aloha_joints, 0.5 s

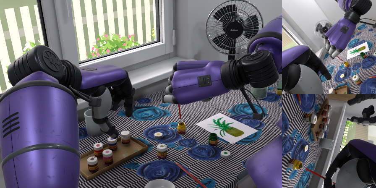R joints 87 20 -108 119 3 -81 31, 762 -18 134, 80 -36 -48, 43 90 2, 0, tips 29 71 196, 32 91 198, 12 78 112, -18 74 100, -38 72 91. L joints 33 40 -13 109 87 -78 -37, 701 279 173, 12 -32 -94, -32 89 -34, 34, tips 26 -40 218, 27 -125 219, 11 -76 130, -17 -71 116, -37 -68 104. Torso joints 404. Camera 19 740 610, 72 -57 -40, -64 -77 -5
[0.577, 0.691, -0.221, 1.906, 1.523, -1.362, -0.641, 0.20, 0.026, -0.040, 0.218, 0.027, -0.125, 0.219, 0.011, -0.076, 0.130, -0.017, -0.071, 0.116, -0.037, -0.068, 0.104, 1.517, 0.351, -1.888, 2.076, 0.055, -1.421, 0.548, 0.00, 0.029, 0.071, 0.196, 0.032, 0.091, 0.198, 0.012, 0.078, 0.112, -0.018, 0.074, 0.100, -0.038, 0.072, 0.091, 0.404]

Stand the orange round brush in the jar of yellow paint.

[0.577, 0.691, -0.221, 1.906, 1.523, -1.361, -0.641, 0.20, 0.027, -0.040, 0.217, 0.026, -0.125, 0.219, 0.011, -0.076, 0.130, -0.017, -0.071, 0.116, -0.038, -0.069, 0.104, 1.494, 0.370, -1.873, 2.060, 0.081, -1.366, 0.559, 0.00, 0.030, 0.076, 0.194, 0.032, 0.088, 0.197, 0.011, 0.078, 0.113, -0.018, 0.074, 0.100, -0.037, 0.071, 0.092, 0.404]
